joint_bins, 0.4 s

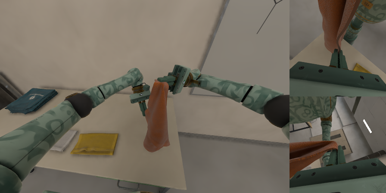R joints 86 26 -93 72 -21 103 -40, 412 -11 1390, -62 75 23, 15 -17 97, 3. L joints 73 13 -70 57 153 -132 -56, 449 52 1160, -55 -33 -77, -50 87 -1, 3. Torso joints 526. Base. Head 7 40. Camera 105 10 1573, 76 9 -64, 12 -99 0

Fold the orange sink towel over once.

131 149 127 152 145 84 141 3 131 144 131 151 114 141 141 3 128 128 128 128 128 128
